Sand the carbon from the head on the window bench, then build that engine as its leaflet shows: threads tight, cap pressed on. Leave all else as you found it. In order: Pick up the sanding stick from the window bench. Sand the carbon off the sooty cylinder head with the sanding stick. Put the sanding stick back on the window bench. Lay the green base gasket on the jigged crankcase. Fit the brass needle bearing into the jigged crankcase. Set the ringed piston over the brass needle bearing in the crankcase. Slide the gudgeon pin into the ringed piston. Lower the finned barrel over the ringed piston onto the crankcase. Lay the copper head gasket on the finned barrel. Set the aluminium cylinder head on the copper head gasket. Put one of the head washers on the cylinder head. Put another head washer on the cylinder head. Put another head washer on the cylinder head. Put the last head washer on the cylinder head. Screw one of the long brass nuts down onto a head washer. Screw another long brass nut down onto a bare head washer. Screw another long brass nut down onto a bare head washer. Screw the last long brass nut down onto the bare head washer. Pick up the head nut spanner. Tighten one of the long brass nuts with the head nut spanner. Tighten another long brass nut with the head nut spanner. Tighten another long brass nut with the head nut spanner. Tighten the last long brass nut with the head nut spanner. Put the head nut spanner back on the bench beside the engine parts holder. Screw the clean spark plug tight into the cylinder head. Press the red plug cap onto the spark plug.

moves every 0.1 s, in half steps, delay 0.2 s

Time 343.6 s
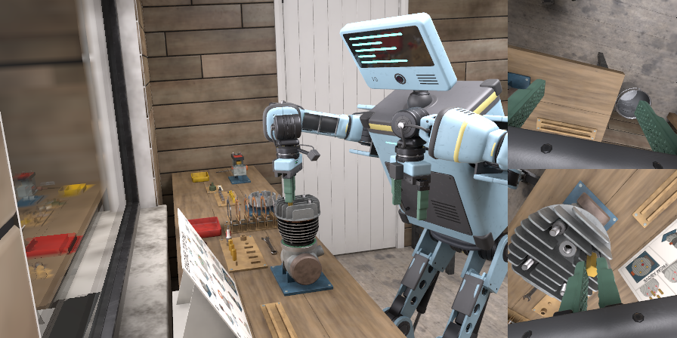C513 R521597578499600500460499408012e521546655 L591593524501600501520500402110e648554474

hold
hold
hold
R497494500
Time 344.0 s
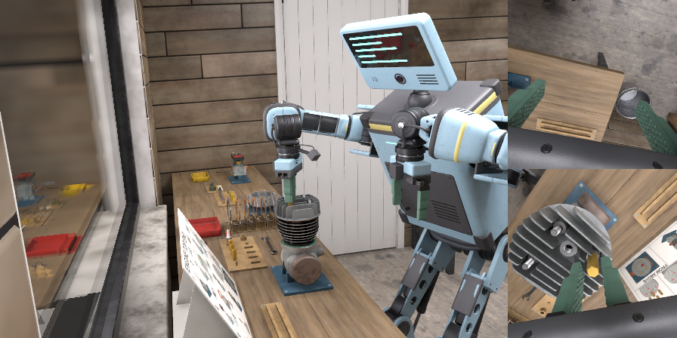C513 R522597578499600500461499408022e521546655 L591593524501600501520500402110e648554474

R490476500500496500500
R477462503500488500500
R447472510500468500500
R419498522500450500500e497508512
R410530541500440500500e492524529
